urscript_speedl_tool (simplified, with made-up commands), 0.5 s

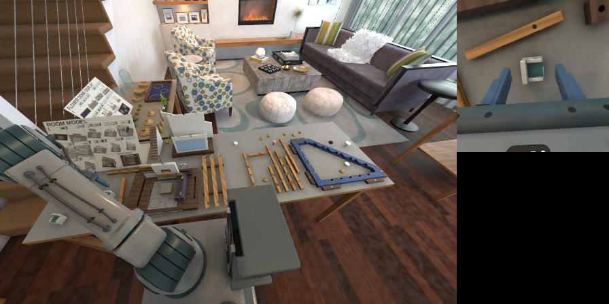R -605 677 340, 26 97 0, 1 0 -100, 60. Base. Head -97 49. Camera 740, 0 75 66, 100 0 0

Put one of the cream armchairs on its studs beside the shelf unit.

speedl(in_tool([-0.020, 0.000, 0.076, 0.00, 0.01, 0.00]), a=5)
rq_move(116)
set_base([0.000, 0.000, 0.000])
set_head([0.00, 0.00])
